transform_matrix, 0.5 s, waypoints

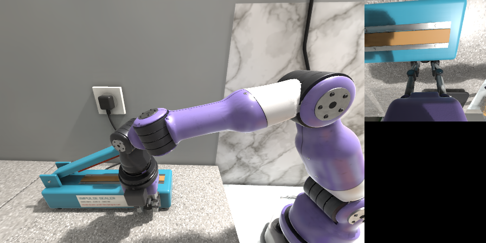R 278 252 41, 11 -9 -99, -68 -74 -1, 22. Camera 68 337 351, 67 -62 -41, -68 -73 0
matrix: 0.727 -0.678 0.112 0.278 -0.671 -0.735 -0.094 0.252 0.146 -0.007 -0.989 0.041; gripper: 0.022

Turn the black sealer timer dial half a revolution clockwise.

matrix: 0.686 -0.643 0.340 0.277 -0.708 -0.698 0.109 0.251 0.168 -0.315 -0.934 0.041; gripper: 0.016
